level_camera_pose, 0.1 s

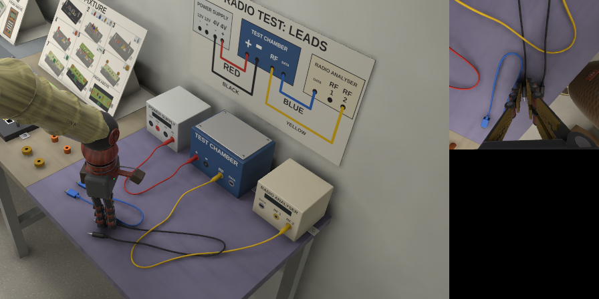R -203 898 746, 0 100 1, -11 1 -99, 10. Camera 918, 6 66 75, 100 -9 0
R449724437500600501489501401010

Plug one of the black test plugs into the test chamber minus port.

R449724436500600500489500401000
